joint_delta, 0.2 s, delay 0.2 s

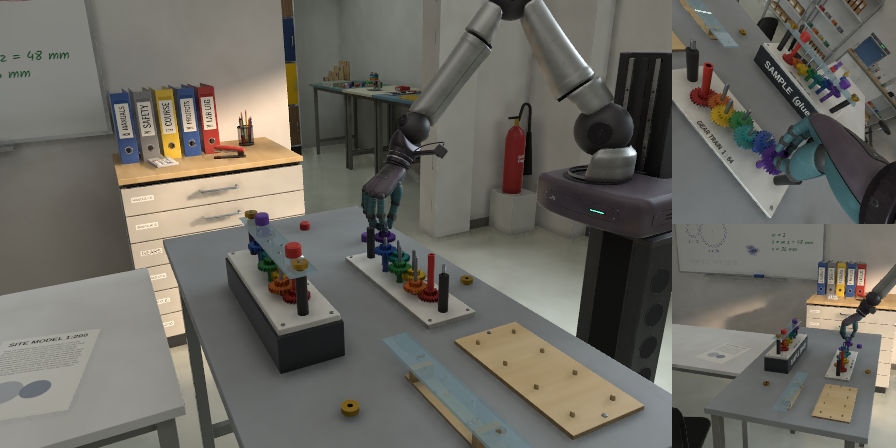R joints 57 37 21 109 51 24 -105, 479 -212 114, 0 0 -100, 95 30 0, 5, tips 15 37 124, 21 57 125, 4 58 125, -12 52 122, -28 54 110. Torso joints 753. Base. Camera 1068 787 532, -39 -86 -34, -90 43 -4

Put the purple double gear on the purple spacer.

R508515510502507486483495t499508498i499497499m500494497r500501500l500500500 B500500500
